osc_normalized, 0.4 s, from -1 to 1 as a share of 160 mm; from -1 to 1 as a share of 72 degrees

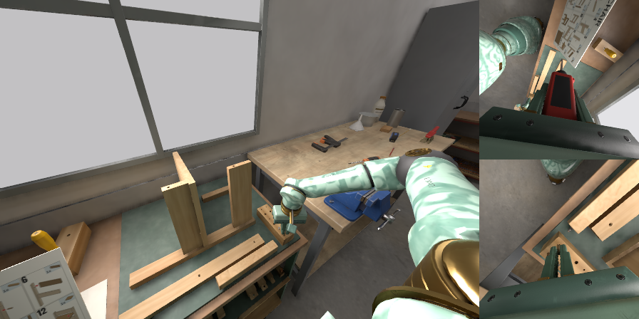R 369 -395 87, 0 0 -100, 51 86 0, 6. L 451 280 526, 6 -27 -96, 98 20 0, 42. Base. Head -31 32. Camera 133 -46 656, 73 -44 -53, -51 -86 0

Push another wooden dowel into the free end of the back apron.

[0.096, 0.184, 0.417, 0.004, 0.005, 0.000, 0.92, 0.000, 0.000, 0.000, 0.000, 0.000, 0.000, 0.42, 0.000, 0.000, 0.000, 0.000, 0.000]
